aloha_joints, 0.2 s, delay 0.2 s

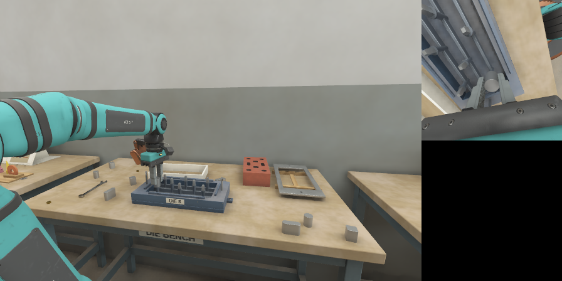R joints -3 -24 123 0 81 -79, 408 16 84, 0 0 -100, -99 15 0, 25. Camera -264 -402 408, 94 27 -21, 28 -96 -1
[-0.044, -0.421, 2.152, 0.004, 1.409, -1.374, 0.23]

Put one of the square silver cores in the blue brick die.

[-0.045, -0.421, 2.148, 0.004, 1.414, -1.372, 0.32]
